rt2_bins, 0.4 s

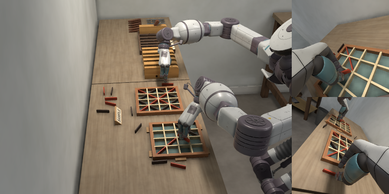R 680 -399 55, 1 8 -100, 22 97 8, 5, tips 21 40 153, 24 76 155, 9 54 93. L 653 128 51, 10 1 -99, -58 -81 -7, 0, tips 21 -47 153, 25 -69 155, 9 -54 84. Base. Camera 898 1373 1109, -5 -83 -55, -100 7 -2

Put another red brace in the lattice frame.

0 128 128 128 128 128 128 244 128 128 128 128 128 128 128 128 128 125 129 121 128 127 121 255 128 128 128 128 128 128 128 128 128 128 128 128
